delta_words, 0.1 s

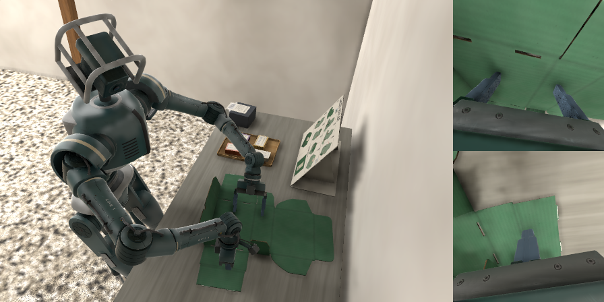R 31 1092 763, 1 100 0, -17 0 -98, 0. L 113 1118 1039, -8 86 -50, 99 0 -17, 100. Base. Camera 1136, 1 62 79, 100 -2 0

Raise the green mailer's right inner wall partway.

R left 16 down 3 near 41 tipaway 0 open 1 L left 2 down 10 tipaway 0 open 1 B500500500
